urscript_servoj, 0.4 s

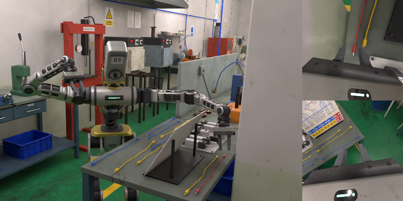R joints 139 75 -79 132 114 -85 37, 319 -207 345, 62 34 -71, 48 -88 0, 38. L joints 100 66 -109 50 107 -67 -63, 526 581 60, 33 -3 -94, -67 -72 -21, 38. Torso joints 357. Base. Camera 1967 -142 672, -96 20 -22, 19 98 4
servoj([2.4290, 1.3156, -1.3842, 2.2957, 1.9972, -1.4888, 0.6538]) # right
rq_move(168) # right
servoj([1.7489, 1.1499, -1.9073, 0.8770, 1.8748, -1.1734, -1.1031]) # left
rq_move(168) # left
set_torso([0.357])
set_base([0.000, 0.000, 0.0000])

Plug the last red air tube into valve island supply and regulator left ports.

servoj([1.7368, 1.1916, -1.9164, 0.9368, 1.8479, -1.1345, -1.0292]) # left
rq_move(209) # left
set_base([0.000, 0.000, 0.0004])
